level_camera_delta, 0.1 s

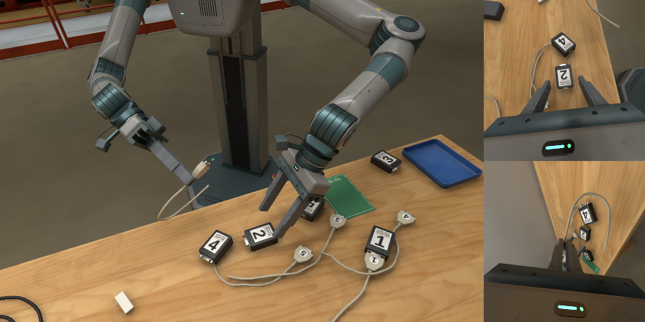R -151 466 487, 68 46 -57, 6 75 66, 8. L 28 579 455, -48 86 -16, -33 0 94, 72. Camera 645, -5 65 75, 100 7 0

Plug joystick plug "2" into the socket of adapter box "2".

R500500500500500500492 L486525495
